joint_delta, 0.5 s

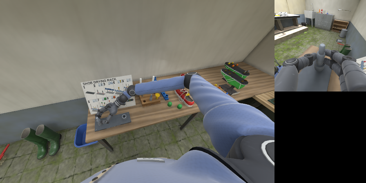R joints 67 28 -99 108 -28 19 136, 500 225 74, -40 81 -42, 88 46 4, 16, tips 0 -19 175, 15 19 177, -15 20 177. Torso joints 708. Base. Head -10 47. Camera 134 -18 763, 66 -11 -74, -17 -99 0

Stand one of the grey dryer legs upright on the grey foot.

R493498497492500499493485t500540476i500468484m500466484 T499 B500500500
